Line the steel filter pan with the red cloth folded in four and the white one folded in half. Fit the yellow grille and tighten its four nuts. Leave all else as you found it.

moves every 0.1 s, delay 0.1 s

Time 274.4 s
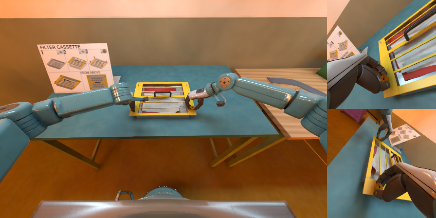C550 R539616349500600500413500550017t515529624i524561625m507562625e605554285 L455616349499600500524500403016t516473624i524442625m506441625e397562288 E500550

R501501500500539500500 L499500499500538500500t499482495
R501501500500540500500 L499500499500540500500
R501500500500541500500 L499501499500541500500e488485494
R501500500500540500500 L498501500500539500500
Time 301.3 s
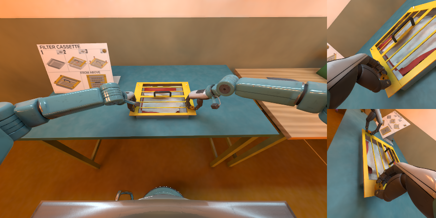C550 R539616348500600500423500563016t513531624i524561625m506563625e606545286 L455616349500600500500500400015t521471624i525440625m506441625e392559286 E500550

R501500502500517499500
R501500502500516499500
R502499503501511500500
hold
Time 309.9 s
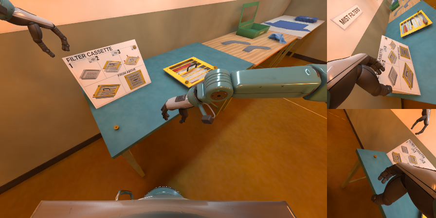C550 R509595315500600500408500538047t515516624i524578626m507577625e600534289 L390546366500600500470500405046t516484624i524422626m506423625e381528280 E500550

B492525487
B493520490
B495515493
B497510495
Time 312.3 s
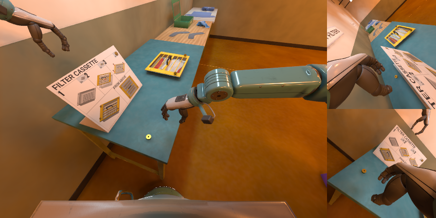C550 R509595315499600500408499538047t515516624i524578626m507577625e602534290 L390546366500600500470500405046t516484624i524422626m506423625e383528280 E500550

B502566445
B502563447
B501559449
B500554453
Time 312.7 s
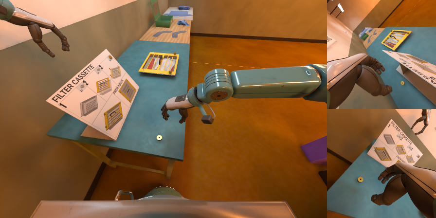C550 R509595315500600500408500538047t515516624i524578626m507577625e602534290 L390547366500600500470500405046t516484624i524422626m506423625e383528280 E500550

R501500500 B500550457
B500545462
B500539466
B500533472
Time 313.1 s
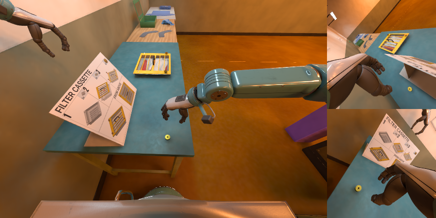C550 R509595315500600500408500538047t515516624i524578626m507577625e602534290 L390546366500600500470500405046t516484624i524422626m506423625e383528280 E500550

B500527477
B500520483
B500513489
B500506495
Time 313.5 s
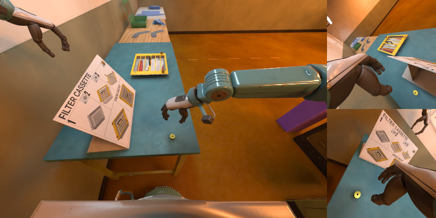C550 R509595315500600500408500538047t515516624i524578626m507577625e602534290 L390547366500600500470500405046t516484624i524422626m506423625e383528280 E500550

hold
hold
hold
hold
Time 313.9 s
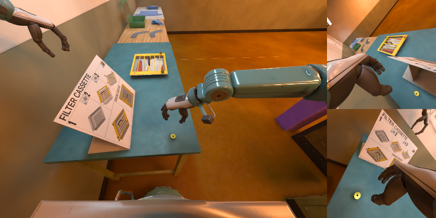C550 R509595315500600500408500538047t515516624i524578626m507577625e601534290 L390546366500600500470500405046t516484624i524422626m506423625e382528280 E500550

R500501499 L500506499
R500502499 L500513498
R500505498 L500523498
R500506496 L500533497
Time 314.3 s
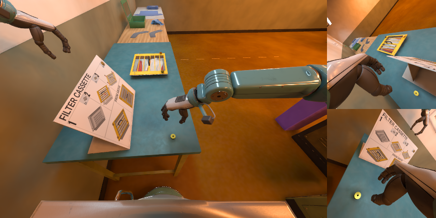C550 R509596315500600500408500538047t515516624i524578626m507577625e601534290 L390549366500600500470500405046t516484624i524422626m506423625e381529279 E500550

R501508495500499500500 L501543496
R501509495 L500549495500499500500
R500509494 L500551494
R500509494500499500500 L500550494
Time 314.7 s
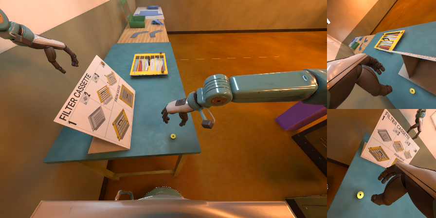C550 R510599313500600500407500538047t515516624i524578626m507577625e602536290 L391566364500600500471500404046t516484624i524422626m506423625e377538274 E500550

R501510494 L501550495e493514487
R501510495 L501549495500499499500
R500512496 L501546496
R500514497 L501543497
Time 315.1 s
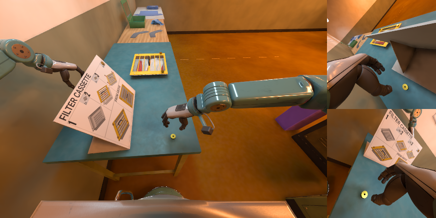C550 R510603310500600500407499537047t515516624i524578626m507577625e602539289 L391588362500600500471500404046t516484624i524422626m506423625e374545269 E500550

R500516499 L502540499
R500517500 L503537500
R500516500 L503532500
R500514500 L502527500
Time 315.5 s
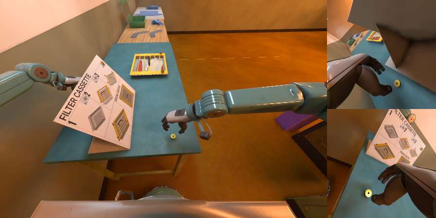C550 R510610310500600500407500537047t515516624i524578626m507577625e602543290 L392605361500600499472500404046t516484624i524422626m506423625e374551268 E500550

R500510500 L501520500
R500507500 L501513500
hold
hold
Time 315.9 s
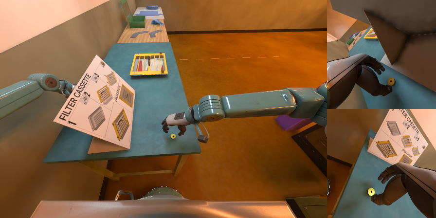C550 R510614310500600500407500537047t515516624i524578626m507577625e601546290 L392614361500600500472500404046t516484624i524422626m506423625e376554269 E500550

L500500500
hold
Rt500504500i500497500m500497500 Lt499496500i500504500m500502500
R500502500t500506500i500494500m500495500 L500502500t499494500i500506500m500505500
R500504500m500495500 L500504500i500506500
R500508500t500505500i500494500m500495500 L500508500t500495500i500506500m500505500
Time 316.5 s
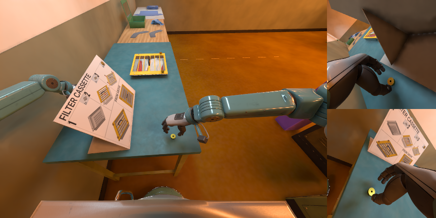C550 R510615310500600500407499537041t515519624i524575626m507575625e601547290 L392615361500600500472500404040t515481624i524426626m506425625e376555269 E500550

R500511500t500504500i500494500m500495500 L500511500t500496500i500506500m500505500
R500515500t500504500i500494500m500495500e497505501 L500514501t500496500i500507500m500505500
R500516500t500504500i500494500m500495500e496506501 L500516501t500496500i500507500m500505500
R500515500t500504500i500494500m500495500 L500515500t500496500i500507499m500505500
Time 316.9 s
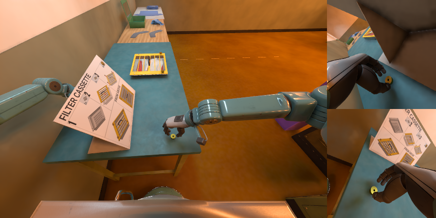C550 R510619310500600500407500537029t515524624i524567626m507568625e601549290 L392619362500600500472500404028t515476624i524433626m506431625e377557269 E500550

R500513500t500504500i500494500m500494500 L500513500t500495500i500507499m500505500
R500510500t500505500i500494500m500494500 L500509500t500495500i500506500m500505500
R500506500t500499500i500494500m500497500 L500507499t500498500i500499500m500505500
Rt500504499i499498499m500498499 L499506499t500496499i499502499m500501500
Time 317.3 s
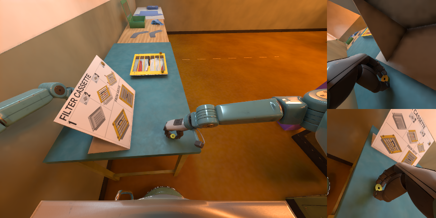C550 R510625310500600500407499537019t515527625i524560626m507563626e600552290 L393624362501600500472500404018t515472625i524440626m506437625e378559270 E500550

R500502500t501511497i499497498m499496498 Lt501490497i499505498m500503498
Rt502518495i498496498m499494497 Lt501485495i499508497m500506497
Rt502517495i499494498m499493497 Lt501484495
Ri499493498m500492497 Li498509497m499507497
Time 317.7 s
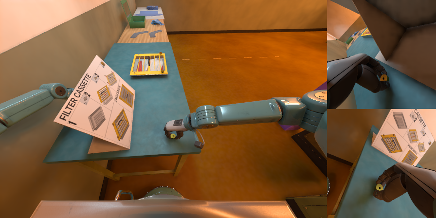C550 R510626310500600500407499537017t515529624i524559625m506562625e600553290 L393625362501600500472500404017t515471624i524440625m507437625e378559270 E500550

Li498508498
Rt501515496
L499501500
R500497500 L499497500
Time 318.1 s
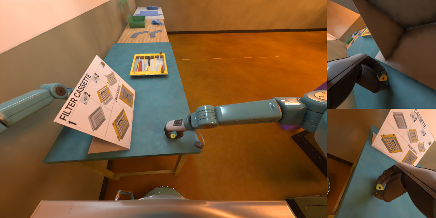C550 R510626310500600500407499537016t516529624i524559625m506562625e600553290 L393625362501600500472500404016t515470624i524440625m506438625e378559270 E500550

R500491500 L499492500
R500482502 L500481500
R502474504 L500471500
R506469509 L499461500e493482497
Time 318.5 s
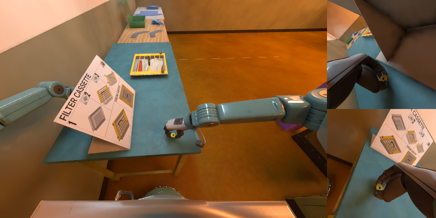C550 R510622310500600500407499537016t515529624i524559625m507562625e600550289 L393621362500600500472500404016t515470624i524440625m506438625e377558270 E500550

R510467516 L498454501e493479497
R515467524 L499449501
R519469529 L499446501
R521472532 L498444502
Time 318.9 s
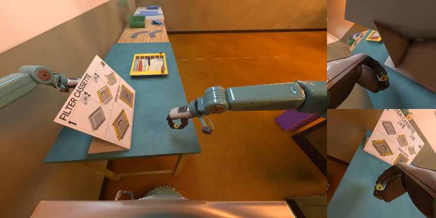C550 R514608316500600500407500537016t515529624i524559625m507562625e604540288 L392603362500600500472500404016t515470624i524440625m506438625e374550269 E500550

R523475535 L497444502
R525481538500501499500 L498445502
R526486541 L499445502
R527491543500502500500 L499444503
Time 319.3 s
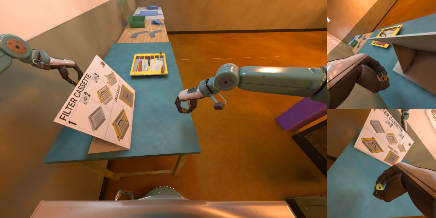C550 R524597331500600500407500537016t515529624i524559625m507562625e606536286 L391579363500600500472500404016t515470624i524440625m506438625e374543270 E500550

R528495543500502500500e495503504 L499445503e509476513
R526497539500502500500e492502506 L499450502e508476510
R522497534 L499458502
R516498524501501499500 L500470501
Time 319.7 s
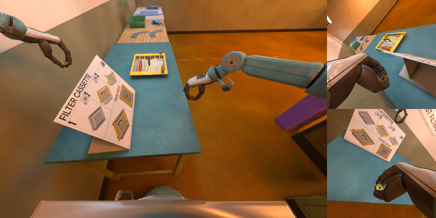C550 R536595349499600499408500540016t515529624i524559625m507562625e604537288 L390556364500600500472500404016t515470624i524440625m506438625e378533275 E500550

R510499515 L500481501
R505500507500501500500t500515496 L500491500
R501500502500501500500
hold
